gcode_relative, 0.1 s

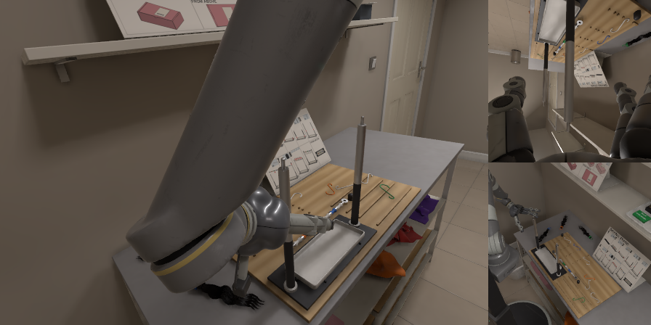R 488 183 289, 8 -83 -55, 100 8 2, 152, tips 0 -89 177, 30 124 157, 0 89 178, -30 125 157. Base. Camera 314 541 588, 49 -76 -42, -86 -49 -12

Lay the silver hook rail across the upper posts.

G91 G1 X0.1 Y-1.1 Z0.3 A0.2 B0.2 C0.0 S152.3
M100 (thumb) 0.0 1.2 -0.2
M100 (middle) 0.0 -2.0 0.1
